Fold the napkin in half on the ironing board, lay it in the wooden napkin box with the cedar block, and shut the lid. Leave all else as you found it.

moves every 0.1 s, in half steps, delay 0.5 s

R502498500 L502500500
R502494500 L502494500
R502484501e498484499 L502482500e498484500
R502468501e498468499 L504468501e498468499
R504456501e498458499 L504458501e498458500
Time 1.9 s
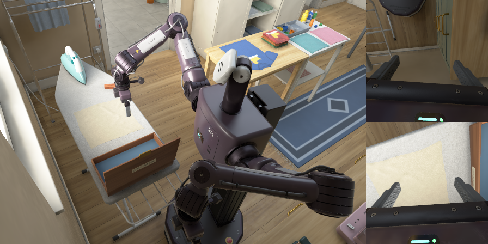C547 R447732486500600500539500408110e505642530 L519709328500600500539500408110e596629324

R504446499e501454498 L504448499e497454505
R502450500e499456496 L502452500e497456503
R502458500e498460499 L502460500e496460499
R502464501e496462499 L502464500e496460499
R502460501e498460499 L502460500e496458501
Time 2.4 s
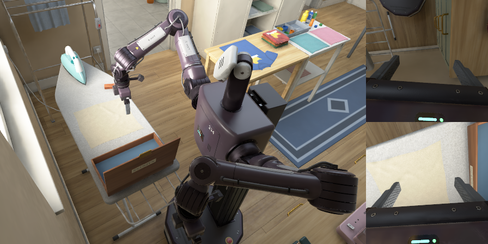C547 R447725486500600500539500408110e505636530 L519702328500600500539500408110e596623324

R502460500e498460499 L502460501e498460499
R504458499e498460499 L502460501e498460499
R504460501e498460499 L504462499e498460499
R502464501e496460499 L504464499e498460499
R502472500e492464500 L502472500e494464493
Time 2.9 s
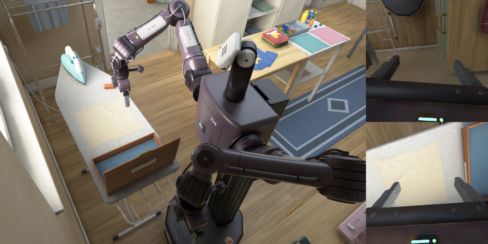C547 R447713486500600500539500408110e505625530 L519690328500600500539500408110e596612325

R502486500e494480500 L502486500e495478495
hold
hold
hold
hold
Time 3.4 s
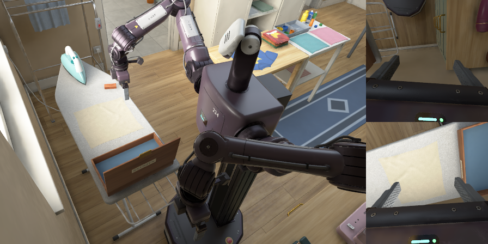C547 R447703486500600500539500408110e505614530 L519680328500600500539500408110e596601324

hold
B499498502
B497493506
B494487511
B491481516
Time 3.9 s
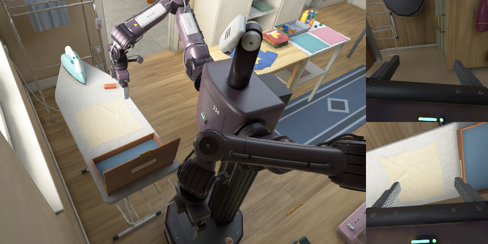C547 R447703486500600500539500408110e505613530 L519680328500600500539500408110e596601324

B488475521
B486469526
B484464530
B482459534
B481455537
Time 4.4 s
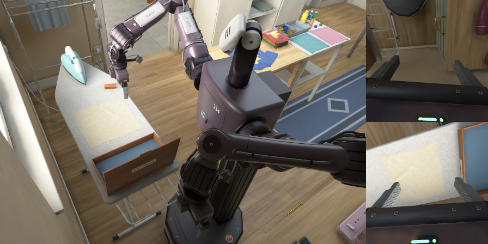C547 R445703487500600500542500409110e502613534 L523680331500600500542500409110e599601330

B479451541
B477447544
B476444547
B475441549
B474439550
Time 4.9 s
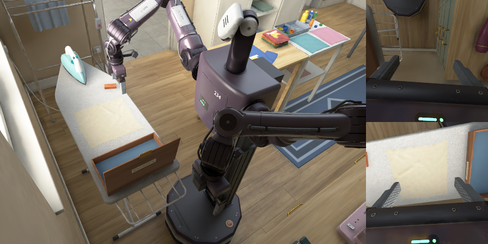C547 R439703495500600500553500415110e489613547 L535680349500600500553500415110e611601357

B474437552
B474436554
B473436554
B473436553
B473436553
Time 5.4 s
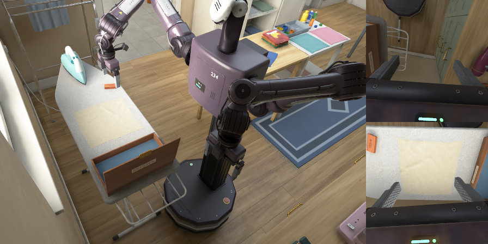C547 R428703504500600500567500426110e467613565 L548680379500600500567500426110e621601400

B474438551
B475440550
B476442548
B476445546
B478449543
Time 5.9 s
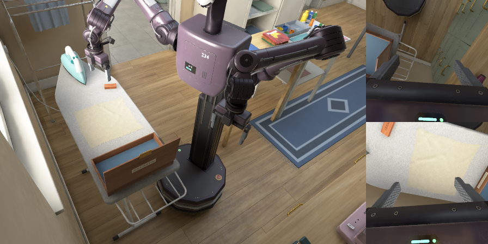C547 R413703512500600500581500441110e439613579 L556680414500600500581500441110e624601450

B479452540
L504500501 B481456536
B483461533
B485467528
B487472524
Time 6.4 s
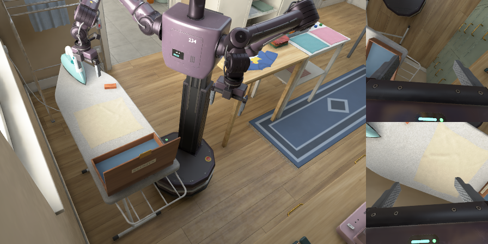C547 R398703516500600500590500457110e412613587 L557680446500600500590500457110e617601494

B490477519
B492483515
B495489510
B497495504
hold
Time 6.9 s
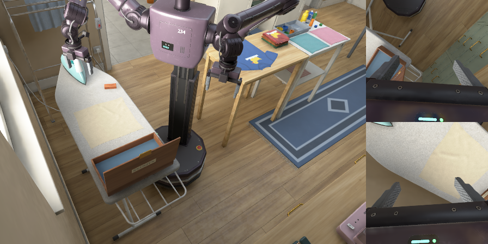C547 R389703518500600500595500468110e394613589 L555680467500600500595500468110e609601521

hold
hold
hold
hold
R487494505496500499460 L517500494499502502460
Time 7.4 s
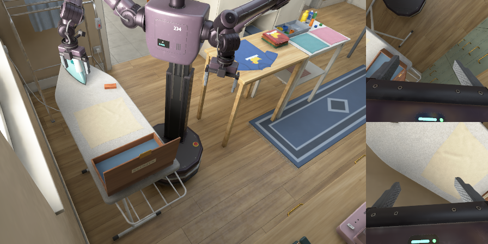C547 R386703518500600500596500471110e390613590 L554680473500600500596500471110e606601528

R472486505491498496460 L539502482498508507460
R460480504483496490460 L569504464495516512460
R452478504476494486500 L594504447487524516460
R457482501470492481500 L602508445480532519460e541540541
R466490496466490480460 L593512452475538525460e539542550
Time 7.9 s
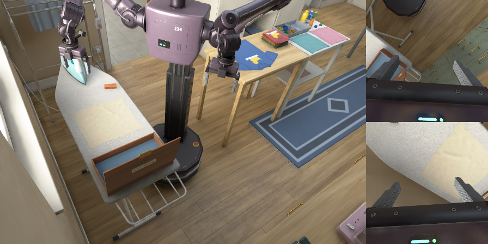C547 R385703518501600499596499471110e390614591 L556680472500600500596500470110e607601529

R477498489462490479460 L565518463470540528470e543556547
R483504484459488477460 L530526474469542533500e543564539
R492512475459486477500 L487538483469546541500e537568526
R497520466457486478500 L450550488471550547500
R505530455455484478500 L415558497473550550500
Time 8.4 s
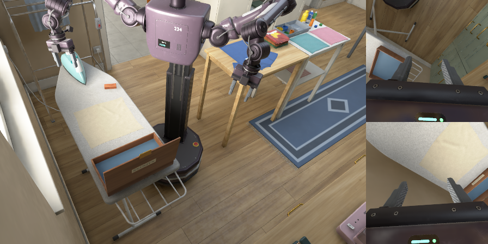C547 R374698518517595475596478481070e389623605 L578682459480597489584511447046e618612538

R511540448455482478500 L392560505476550553500e521560468
R522548439458480482500 L381556512480546551500
R528552431459480486500 L380552516484540543500
R533556428464482488500 L377546521487538538500
R537556425469482493500 L379544527488536536500
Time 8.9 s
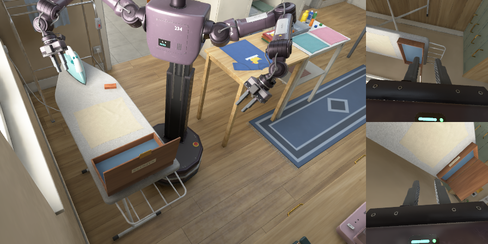C547 R372703509541572445589455508030e387635611 L571694454437576484545519413030e628631543

R541556426474482496500 L380540532490534533500
R542556428477482500500 L379538535491532531500
R543556427481482505500 L380536539490530525500
R546556429485482512500 L380534541487530522500
R547554432488478528500 L381532544484530517500
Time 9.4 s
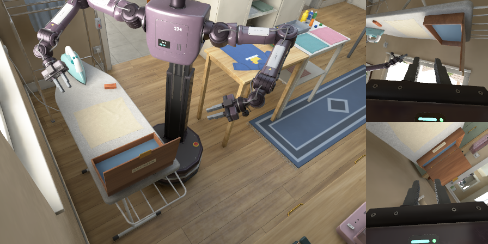C547 R379718490561544434578452541030e378653599 L537709458410542507499514401030e630649524

R546554439492472541500 L382532548480532509500
R542546452496468550500 L385534552472534505500e416552420
R531538469498468556500 L388534553467538500500
R519530487501466560500 L392536560455544493500
R514524499503464559500 L393540566446548489500
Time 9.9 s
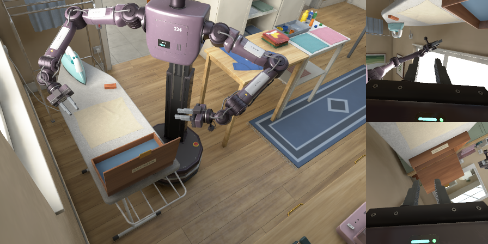C547 R391734469570539441571468563030e376669577 L503719469408522531467499405030e619675503

R509518504500464558500 L405544563437552489500
R506518509500464556500 L420544559433556488500
R503516514502462555500e506472459 L435542554431556489500
R501514518504460555500 L448538548432554491500e371442464
R499514521504458555500 L459538543434554490500
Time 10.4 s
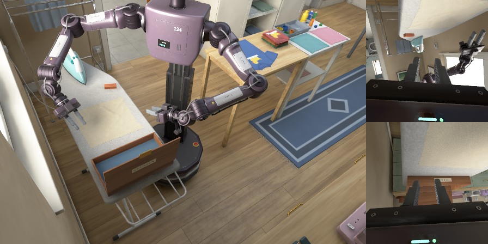C547 R398745461557573461554503584030e377666559 L472729484426540555433470432030e590683481

R498516523503458553500 L466538537434554492500
R492518525503458551500 L473540534436556493500
R490518527503456551500 L477540531436558493500
R491518529504456548500 L482540527439558495500
R491518529505458546500 L486540524443556496500
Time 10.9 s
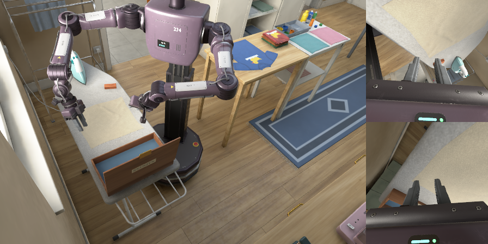C547 R398750464523595478512520597030e379659551 L454741498461580546411455503030e554670469

R490516527506464540500 L490534519451548496500
R493512522505472530500 L495526514462538497500
R498508515503480520500 L500518508475526498500
R498504509501488514500 L501510506485516498500
L503504503
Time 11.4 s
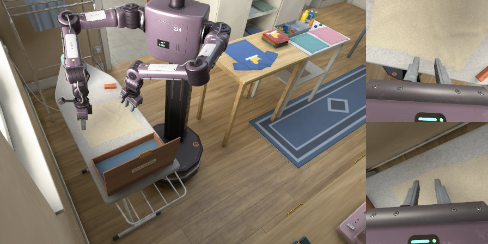C547 R395756472485597483463511592030e380657546 L447753506481598507430482569030e525659475

hold
hold
hold
R503498503
hold
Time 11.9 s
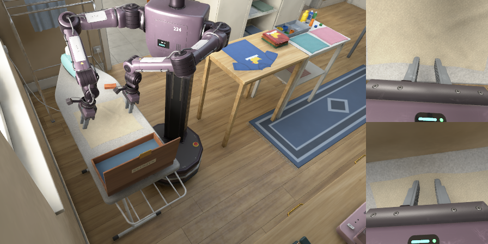C547 R393758475471594482447500585030e381657544 L446758508484598489447500585030e514657481

L503498505
hold
L505498503
hold
hold
hold
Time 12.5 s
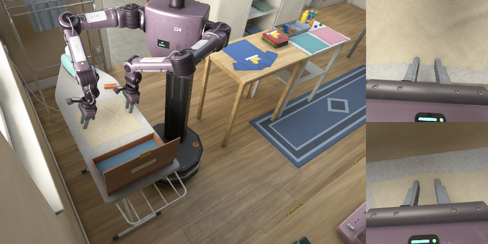C547 R393758475471594482447500585030e381657545 L446758508484598490447500585030e514657481

R500500500 L500502500
R497504497 L498504500
R495506497500498500500 L498506500
R495506497 L498506500
R497506497 L500506500
R497506497 L500508500e502518500
